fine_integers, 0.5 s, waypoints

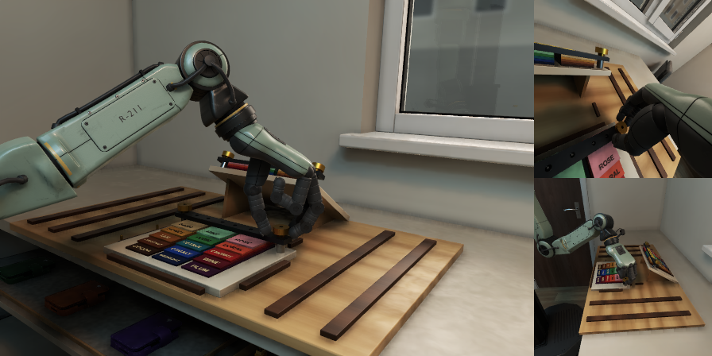R 469 -347 71, -1 0 -100, 34 -94 -1, 26, tips 20 33 148, 30 78 149, 8 79 149, -14 52 68. Camera -167 -533 277, 93 31 -20, 32 -95 3
46874,-34679,7083,-30914,-5337,95,2598,1997,3349,14840,3025,7842,14929,795,7872,14928,-1420,5211,6752

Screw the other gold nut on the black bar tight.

46923,-34683,7140,-27133,-15857,3,2736,1996,3249,14845,3026,7951,14927,795,7966,14927,-1366,4965,7728
